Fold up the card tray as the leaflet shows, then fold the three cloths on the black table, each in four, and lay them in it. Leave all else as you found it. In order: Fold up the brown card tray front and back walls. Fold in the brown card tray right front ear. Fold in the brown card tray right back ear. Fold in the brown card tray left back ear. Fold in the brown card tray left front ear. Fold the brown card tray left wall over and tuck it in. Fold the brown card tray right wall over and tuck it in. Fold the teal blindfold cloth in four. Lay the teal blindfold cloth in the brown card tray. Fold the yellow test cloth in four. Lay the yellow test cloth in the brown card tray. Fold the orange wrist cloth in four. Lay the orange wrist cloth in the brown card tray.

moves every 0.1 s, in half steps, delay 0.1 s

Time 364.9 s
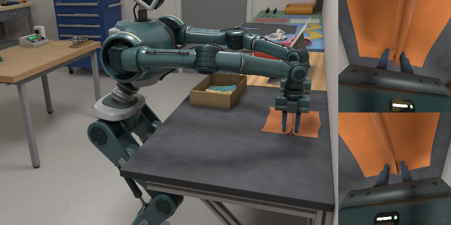C522 R602643553500600500593499464029e529574550 L619642600501600500407501537029e570579657

hold
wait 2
R500512500500500500512 L500512502500498502513
R500510500 L500510502
hold
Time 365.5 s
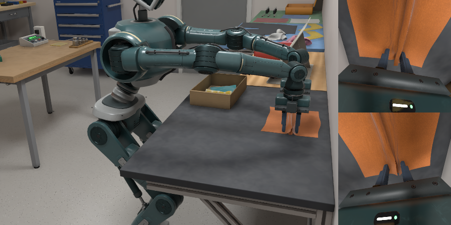C522 R602643553501600500593499464036e529574550 L619642600500600499407500536029e570579657

hold
hold
hold
R498510500
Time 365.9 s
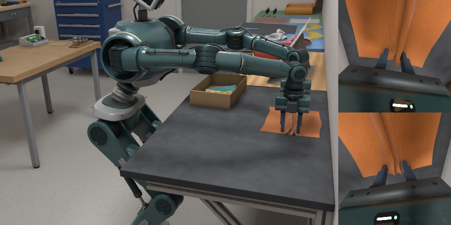C522 R602643553501600500593499464041e529574550 L619642601500600499407500536038e571579657

hold
R498510498500500502515 L500510500502500500514
hold
hold
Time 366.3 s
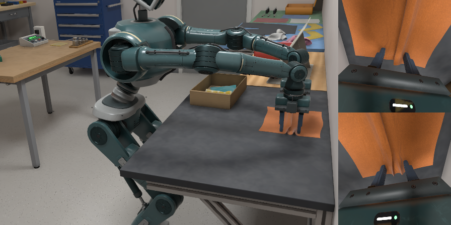C522 R602643553500600500593500464052e529574550 L620642600501600500407501536055e570579657

R500510500 L500508502
R500508500502500500514 L500508502500500502515
hold
hold
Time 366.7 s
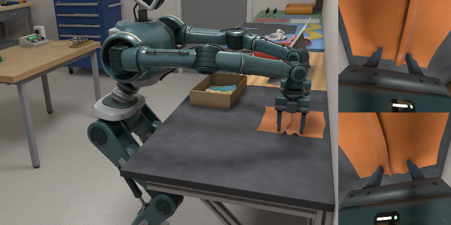C522 R602643553500600500593500464069e529574550 L619642601500600500407500536069e570579657

hold
R500508500500500502512 L500508500500500500512
hold
hold
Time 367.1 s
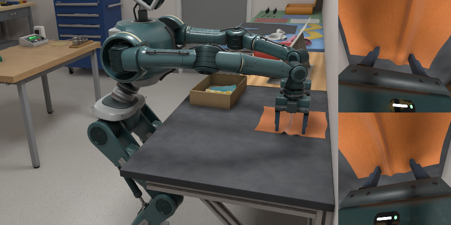C522 R602642553500600500593500464081e529574550 L620642600501600500407501536082e571579657

R498508500500500500500
R498506500500500500510 L500506500500500502510
hold
hold
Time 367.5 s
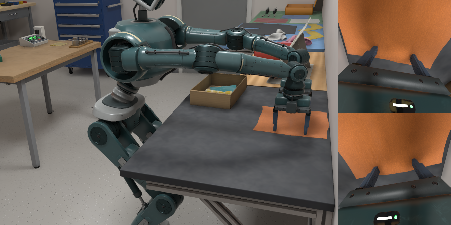C522 R602643553500600500593500464091e529574549 L620642600500600500407500536092e570579657

hold
R500502500 L500500502
R500492500 L500492502
R500486500500500500490 L500486500500500500490
R500484500500500500478 L500484500500500500478
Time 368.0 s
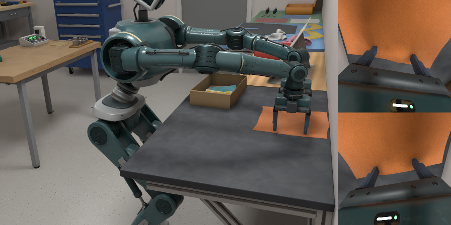C522 R602642553500600500593500464091e529573549 L620642601500600500407500536092e571578657

R500492500500500500462 L500492500500500500465
R500500500 L500500500
R500506500500500500479 L500506500500500500482
R500512500 L500512500
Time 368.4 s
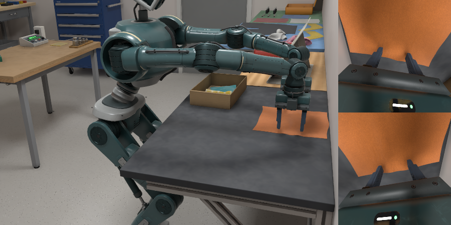C522 R602640553500600500593500464062e528572549 L620640601500600500407500536059e571577657

R500512500 L500512500
hold
hold
hold
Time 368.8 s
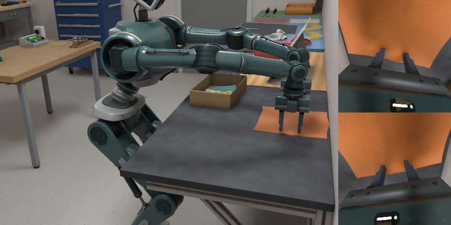C522 R602642553500600500593500464050e529573549 L620641601500600500407500536050e571578657

R500504500 L500506500e500496498
R498508502 L498510500
R498510502 L498510500
R498510500500500500492 L498510500500500500493
